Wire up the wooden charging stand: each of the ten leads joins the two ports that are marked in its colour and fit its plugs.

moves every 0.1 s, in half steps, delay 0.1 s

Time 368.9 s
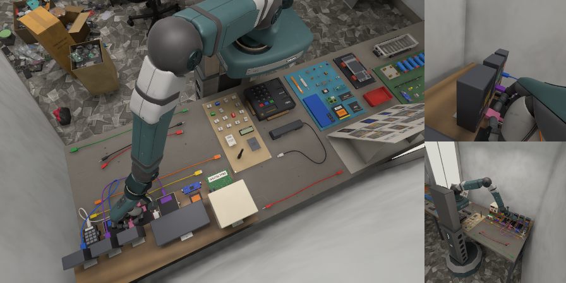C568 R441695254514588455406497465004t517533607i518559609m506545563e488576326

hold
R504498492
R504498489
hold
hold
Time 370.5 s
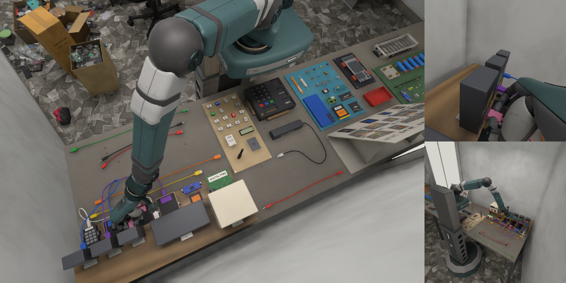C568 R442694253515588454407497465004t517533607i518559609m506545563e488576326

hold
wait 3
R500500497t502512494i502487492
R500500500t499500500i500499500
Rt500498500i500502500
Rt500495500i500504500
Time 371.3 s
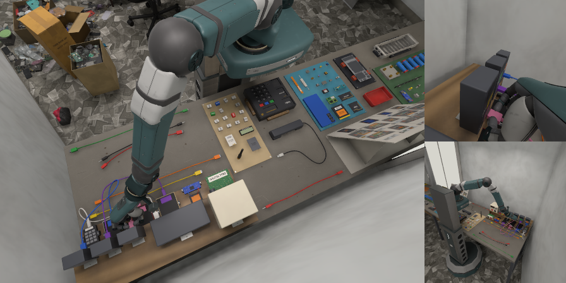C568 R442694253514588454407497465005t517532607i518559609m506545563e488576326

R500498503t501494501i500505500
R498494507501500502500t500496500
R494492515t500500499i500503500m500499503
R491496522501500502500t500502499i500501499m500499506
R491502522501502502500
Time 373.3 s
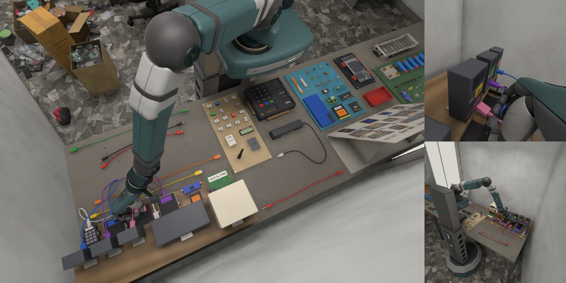C568 R441695259512589455406496465000t518535605i520552607m506543574e487574328

Rt503522487i504482486m500500497
Ri503481486m500500497
Rm500500497
Rt504521486i505480485m500500497
Rt504522485i505480484m500500497
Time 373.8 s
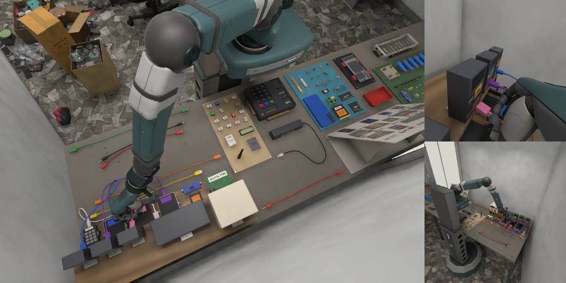C568 R440695259512589455406496466000t517537606i519552608m506543568e487574328

Ri505479484m500500497
R499500498
R496500495t504523484i505479483m500500497
R495500494
R495498494
R495498494i505479482m500501498
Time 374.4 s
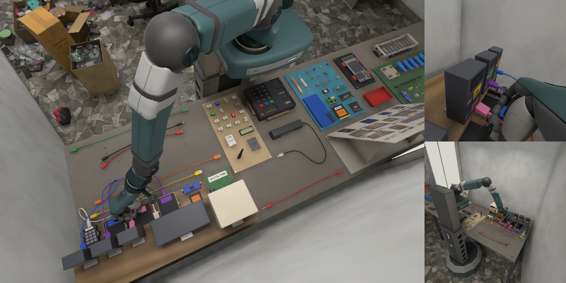C568 R440695259512589455406496466000t517537607i519551608m506543564e487575328

R495498494
R497498492
hold
hold
R496498495
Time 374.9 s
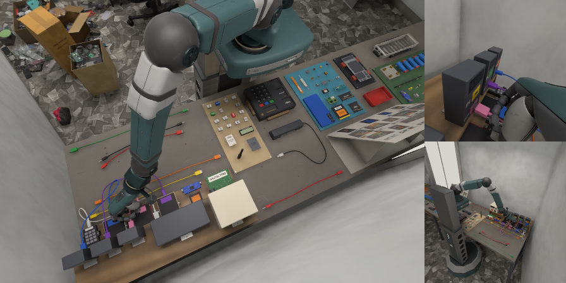C568 R439695258512589456406496466000t517538607i519551608m506544563e486575328

R495498494
R494498495
R494498495500500500500
hold
hold
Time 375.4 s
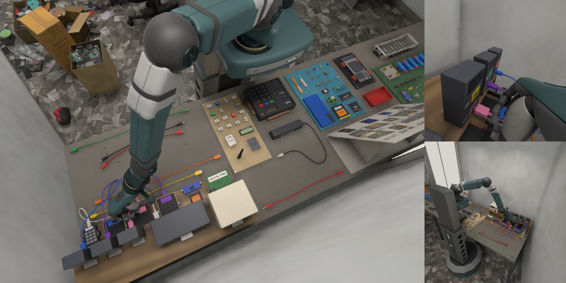C568 R438695258512589456406496466000t516538607i519551608m506544563e486575328

R498498494
R500498493
R501498492
R500498490
R500498490
hold
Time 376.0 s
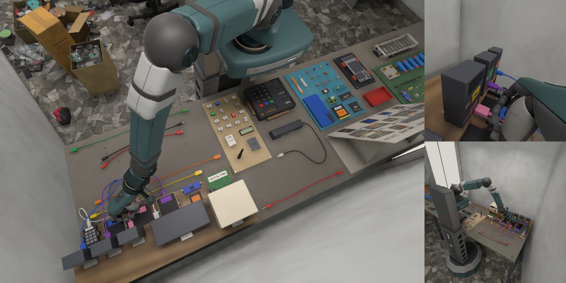C568 R439695258513589456406496466000t517538606i519551608m506544563e486575328

hold
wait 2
R499496488
hold
R500496487
hold
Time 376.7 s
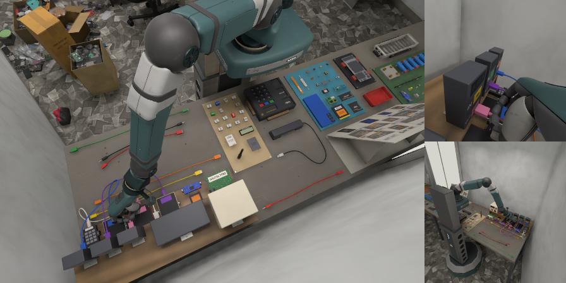C568 R439695257513589456406496465000t517538606i519551608m506544563e487575328

hold
hold
R498498491501498502500
hold
R500498490
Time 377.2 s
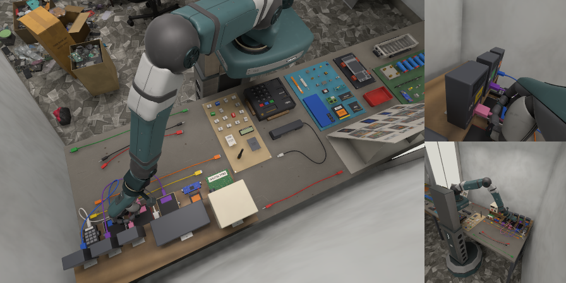C568 R439695257513589456407496465000t517538606i519551608m506544563e487575328

hold
R500500490
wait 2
R502498496t504520486i504482485m500500501
R504498502498500501500t503510495i502493493m500501504
R504500502t501497500i499508499m500499509
R504500502500500500500t501491501i498513500m500499506
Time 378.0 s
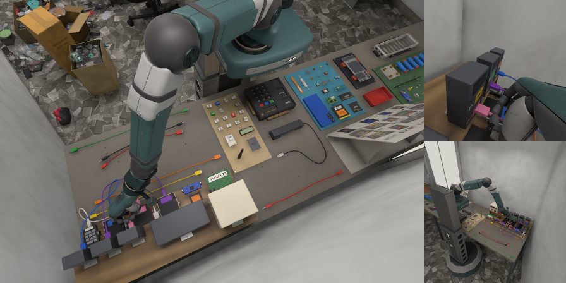C568 R440695257513589456406496465000t516539606i519553608m506545565e487575328

R501500502t501488501i498513500m500500504
R497498502m500500502
R488476517500504500500t500497500i500503500m500500502
R480454533499508498500i500499500m500500504
R465452554496514498500
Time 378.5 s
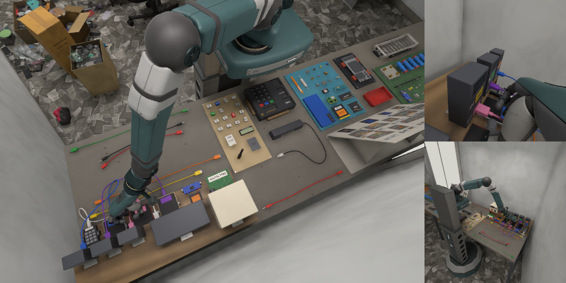C568 R438692259512589455406496467011t517528607i517566607m507544572e487570330

R452466569494518499500
R439490576494522499500
R436510578493524498500
R437524580493524498500
R434530579492524499500
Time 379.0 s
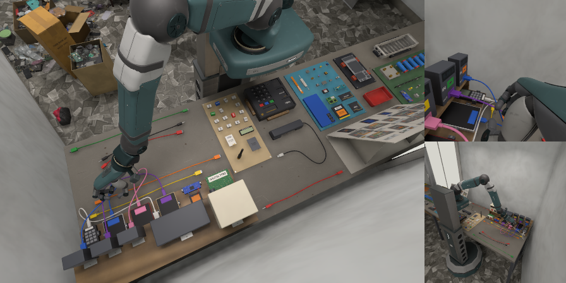C568 R424687278504586449401496486010t517529607i518565607m507544574e479567340

R434534579492524499500
R433534580492524499500
R434532582493524500500
R436532581493524500500
R434532579493524500500
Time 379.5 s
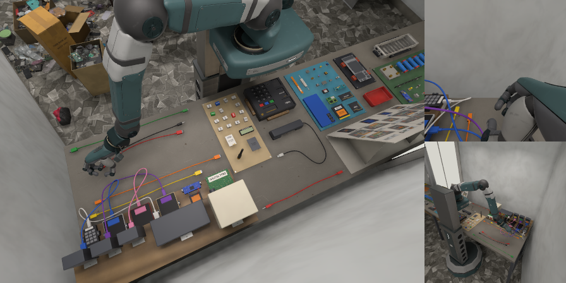C568 R406696299492582443400497509010t517529607i518565607m507544574e468576349

R436534581493524500500
R434534582491524502500
R436532581491524502500
R436532581493522500500
R436532581494522502500
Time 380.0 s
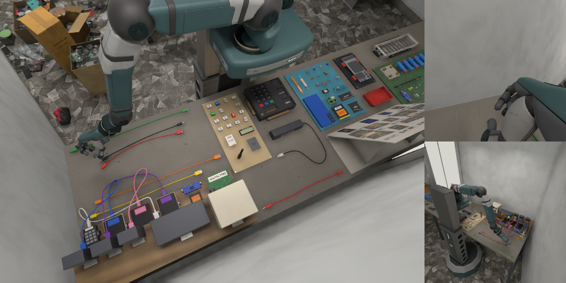C568 R388705320479577439405498530010t517529607i518565607m507544574e460588360

R439530578492520503500
R442528573492520503500
R448526567494518502500
R456522558496514501500
R474512535
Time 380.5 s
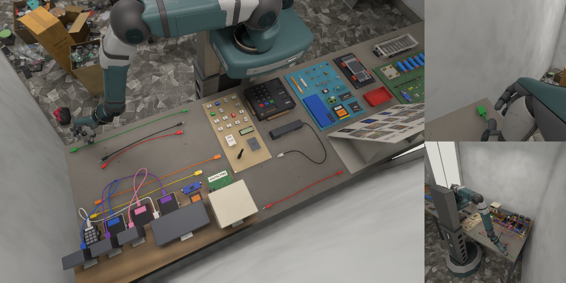C568 R372713338468573439412500547010t517529607i518565607m507544574e456600370

R491504514498504501500
hold
hold
hold
hold
R487504472506494498500t499493501i499507500
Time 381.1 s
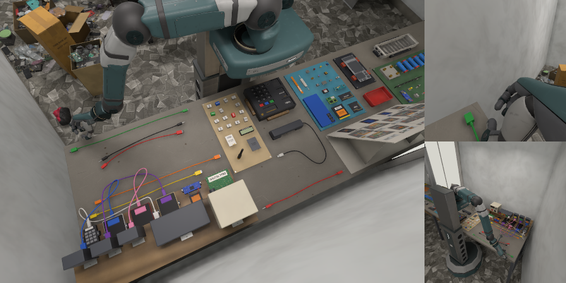C568 R370714341466572439413500549010t517529607i518565607m507544574e455601371

R473510448509488496500
R471520442509488496500
R476526451508490497500t500498499
R486528471
R496526491500498500500
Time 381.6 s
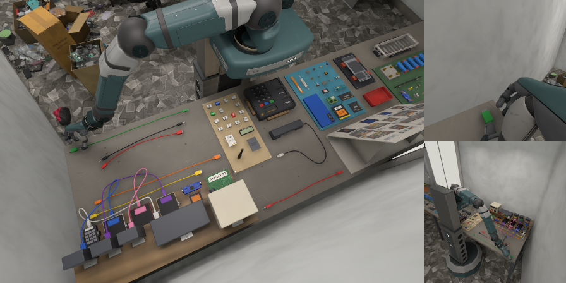C568 R364719329474577441409500541020t517523607i517571607m507544574e457612366

R500518497
R502506493500498500500
R506500485
R509498478500496500500
R512500473500494500500
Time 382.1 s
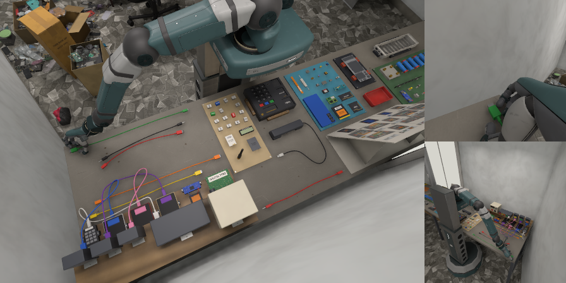C568 R365722326475577441408500539020t517523606i517572608m507544574e458615365

R516500468500494500500
R519500466500494500500
R522500466500494500500
R526500468500494500500
R527500472500494500500
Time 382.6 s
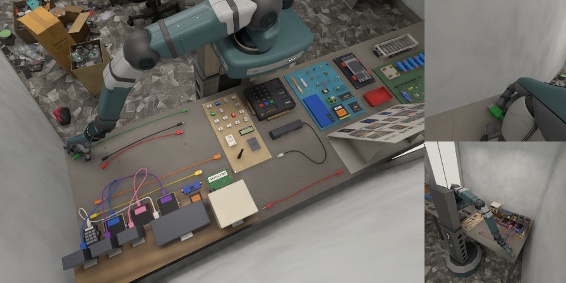C568 R370722318478577440406500534020t517523606i517572608m507544574e459613360

R525498476
R523498480500496500500
R513500488
hold
hold
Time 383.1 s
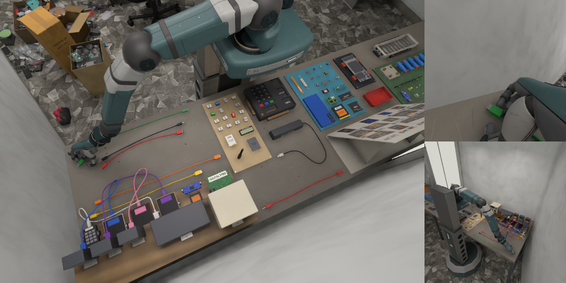C568 R375722313480577439405500531020t517523606i517572607m507544574e460611358

hold
R492500506504500499500t500505500i500495500
R486500511506498498500
R489500508i501495500
R496502505502500499500i501495500
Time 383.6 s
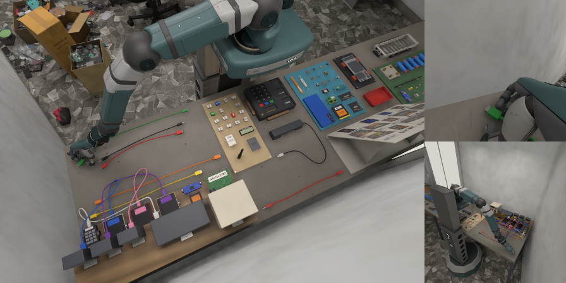C568 R373722315481579441405500530014t517526607i517568608m507544574e460612359

Ri500495500
Rt500497500i500495500
Rt500496500i500495500
Ri501495500
Ri501495500
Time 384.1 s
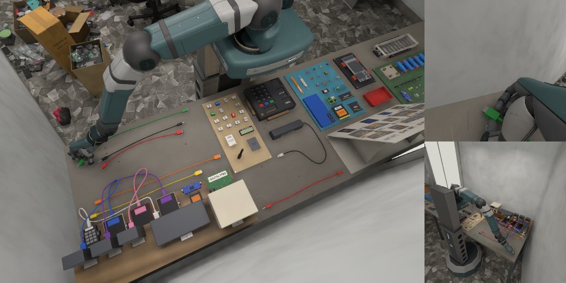C568 R373722315482579441405500530012t517525606i518561608m507544574e460612359

Ri501495500
R500498500507494500500i500495500
R500498500515490496500i500495500
Ri501495500
Rt500503499i500499499m500500499
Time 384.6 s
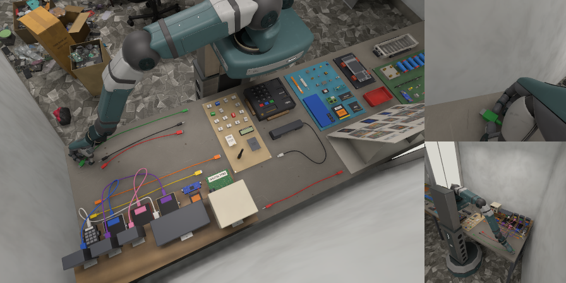C568 R373722315485583446403500526010t517524607i519554608m507544574e460611359

Rt500505499i500498498m500500497
hold
Rt501504499i501496498m500500497
Rm500500497
Rt501506497i502491495m500500497
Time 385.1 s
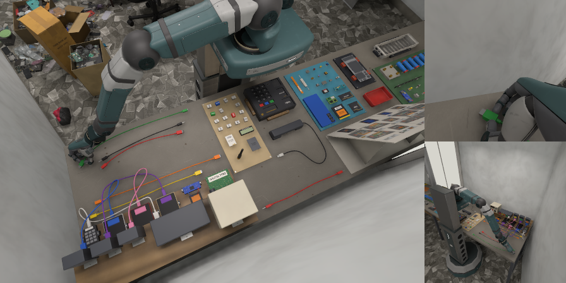C568 R373722315485583446403500526007t517527607i519555608m507544571e460611359

Rt501514494i503485490m500500497
Rt502521490i505478483m500500497
Rt502520488i505477481m500500497
Rm500500497
Rm500500497
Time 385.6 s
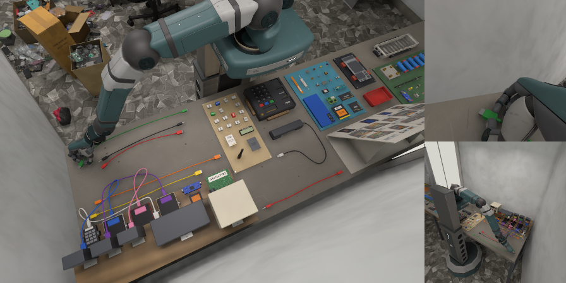C568 R373722315485583446403500526005t518530608i519556610m507544566e460611359

hold
hold
Rm500501498
hold
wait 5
R502498499
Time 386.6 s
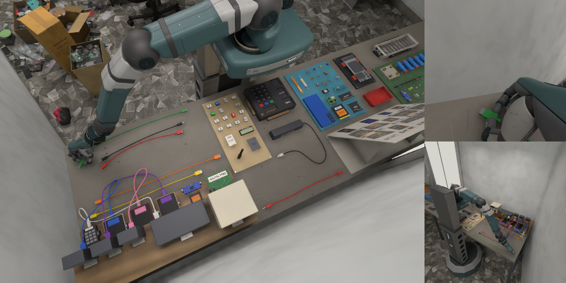C568 R373722315485583446403500526005t519531608i518556610m507545562e460611359

R503474498502498499500
R507444492
R517422482501496502500
R526416471503492500500
R536418458504488499500
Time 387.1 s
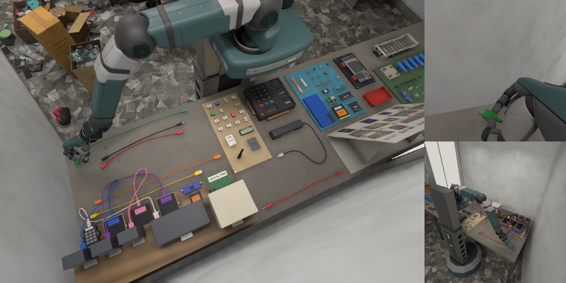C568 R377707312487583446403499522005t519531608i518556610m507545562e460594357

R544420449504486499500
R549422448504486499500
R550424447504486499500
R558430447504484499500
R564436449504484502500t499518487
